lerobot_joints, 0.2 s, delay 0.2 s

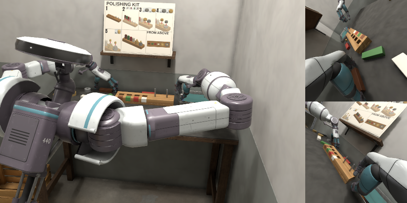R joints -47 122 79 89 127 -32 -40, 882 -249 909, 24 29 -93, 60 71 38, 25, tips 21 35 153, 30 80 155, 5 81 154. L joints 120 48 -84 72 109 -56 -67, 937 290 826, 30 7 -95, -22 98 0, 111, tips 21 8 153, 30 -123 155, 6 -123 154. Torso joints 275. Base. Camera -619 -655 1582, 84 33 -43, 37 -93 3
{"right_j1.pos": -47.0, "right_j2.pos": 121.5, "right_j3.pos": 79.1, "right_j4.pos": 89.4, "right_j5.pos": 127.4, "right_j6.pos": -31.7, "right_j7.pos": -39.9, "right_grip.pos": 21, "right_thumb_x.pos": 21.4, "right_thumb_y.pos": 35.4, "right_thumb_z.pos": 153.2, "right_index_x.pos": 29.7, "right_index_y.pos": 80.4, "right_index_z.pos": 154.7, "right_middle_x.pos": 5.4, "right_middle_y.pos": 81.0, "right_middle_z.pos": 154.1, "left_j1.pos": 119.8, "left_j2.pos": 47.6, "left_j3.pos": -83.7, "left_j4.pos": 72.1, "left_j5.pos": 108.8, "left_j6.pos": -56.1, "left_j7.pos": -66.5, "left_grip.pos": 93, "left_thumb_x.pos": 21.1, "left_thumb_y.pos": 8.1, "left_thumb_z.pos": 153.0, "left_index_x.pos": 29.9, "left_index_y.pos": -123.5, "left_index_z.pos": 154.9, "left_middle_x.pos": 5.6, "left_middle_y.pos": -123.3, "left_middle_z.pos": 154.3, "t1.pos": 275.5, "forward.pos": 0.0, "left.pos": 0.0, "turn_left.pos": 0.0}

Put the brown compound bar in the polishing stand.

{"right_j1.pos": -47.0, "right_j2.pos": 121.5, "right_j3.pos": 79.1, "right_j4.pos": 89.4, "right_j5.pos": 127.4, "right_j6.pos": -31.7, "right_j7.pos": -39.9, "right_grip.pos": 21, "right_thumb_x.pos": 21.3, "right_thumb_y.pos": 35.5, "right_thumb_z.pos": 153.2, "right_index_x.pos": 29.7, "right_index_y.pos": 80.3, "right_index_z.pos": 154.8, "right_middle_x.pos": 6.1, "right_middle_y.pos": 81.7, "right_middle_z.pos": 154.0, "left_j1.pos": 119.8, "left_j2.pos": 47.6, "left_j3.pos": -83.6, "left_j4.pos": 72.1, "left_j5.pos": 108.8, "left_j6.pos": -56.1, "left_j7.pos": -66.5, "left_grip.pos": 76, "left_thumb_x.pos": 21.3, "left_thumb_y.pos": -4.2, "left_thumb_z.pos": 153.2, "left_index_x.pos": 29.9, "left_index_y.pos": -112.6, "left_index_z.pos": 154.0, "left_middle_x.pos": 5.6, "left_middle_y.pos": -111.0, "left_middle_z.pos": 154.3, "t1.pos": 275.5, "forward.pos": 0.0, "left.pos": 0.0, "turn_left.pos": 0.0}
